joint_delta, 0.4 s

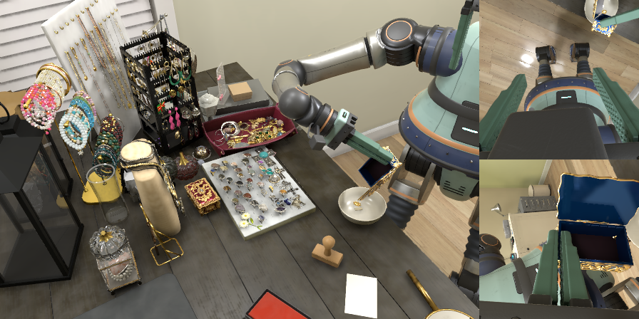R joints 58 54 -47 102 -48 80 30, 381 -115 158, -25 86 -45, 9 -45 -89, 2. L joints 152 2 -111 60 152 -108 57, 348 6 392, 0 0 -100, 0 -100 0, 80. Torso joints 330. Camera 1094 92 775, -57 -50 -65, -61 79 -7

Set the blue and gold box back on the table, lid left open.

R547542521561410458498498 L500500500498500499500500 T499
